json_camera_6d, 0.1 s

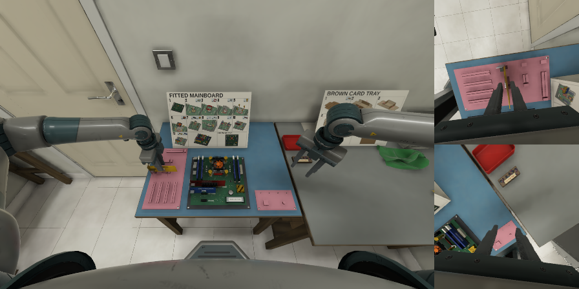R 330 95 618, 0 61 79, 71 56 -43, 50. L -264 102 743, -1 62 79, 0 -79 62, 21. Base. Head 0 52. Camera 719, 0 -61 -79
{"right": {"position": [0.330, 0.095, 0.618], "rotation": [0.706, -0.560, 0.433, 0.708, 0.558, -0.433], "gripper": 0.050}, "left": {"position": [-0.264, 0.102, 0.743], "rotation": [-1.000, -0.002, -0.006, -0.002, -0.788, 0.615], "gripper": 0.021}, "base": [0.000, 0.000, 0.000], "head": [-0.001, 0.906]}

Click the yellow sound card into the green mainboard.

{"right": {"position": [0.330, 0.095, 0.618], "rotation": [0.706, -0.560, 0.433, 0.708, 0.558, -0.432], "gripper": 0.050}, "left": {"position": [-0.264, 0.102, 0.743], "rotation": [-1.000, 0.003, 0.001, -0.002, -0.793, 0.609], "gripper": 0.001}, "base": [0.000, 0.000, 0.000], "head": [-0.001, 0.905]}
